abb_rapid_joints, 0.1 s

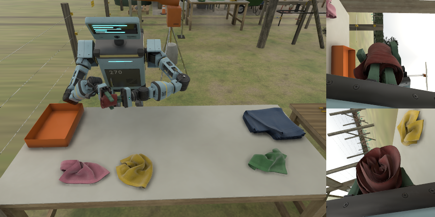R joints 73 20 -42 116 23 -60 117, 599 -15 269, 79 56 -24, -19 -15 -97, 53. L joints 95 37 -77 104 161 0 170, 578 -22 274, 43 -90 7, -23 -4 97, 7. Torso joints 411. Base. Camera 1580 203 931, -81 6 -58, 7 100 1
T_ROB_R: MoveAbsJ [72.5,20.2,-41.6,115.8,22.9,-60.2,116.6], vmax, fine, tool0;
T_ROB_R: g_MoveTo 53.4;
T_ROB_L: MoveAbsJ [95.2,37.0,-77.1,103.8,160.6,0.2,170.4], vmax, fine, tool0;
T_ROB_L: g_MoveTo 7.1;
Set_torso [411.3];
Set_base [0.0,0.0,0.0];

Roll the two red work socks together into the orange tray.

T_ROB_R: MoveAbsJ [73.3,21.7,-41.7,115.6,24.1,-59.5,117.0], vmax, fine, tool0;
T_ROB_R: g_MoveTo 51.7;
T_ROB_L: MoveAbsJ [95.2,37.3,-77.1,104.0,160.6,0.2,170.4], vmax, fine, tool0;
T_ROB_L: g_MoveTo 9.8;
Set_base [0.0,0.1,0.0];
